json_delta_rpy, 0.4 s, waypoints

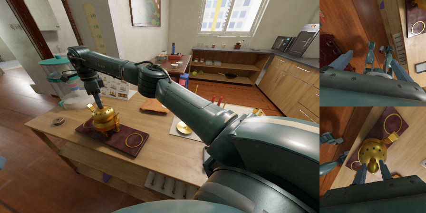R 618 -77 231, 0 0 -100, 99 -13 0, 36. L 314 160 355, 0 0 -100, 0 -100 0, 110. Base. Head -37 36. Camera 99 -53 518, 65 -49 -59, -60 -80 0

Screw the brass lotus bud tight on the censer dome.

{"right": {"position": {"x": 0.1, "y": 0.0, "z": 0.0}, "rotation": {"roll": -0.2, "pitch": 0.5, "yaw": 43.5}}, "base": {"forward": -0.1, "left": -0.1, "turn_left": 0.0}, "head": {"pan": 0.1, "tilt": 0.0}}
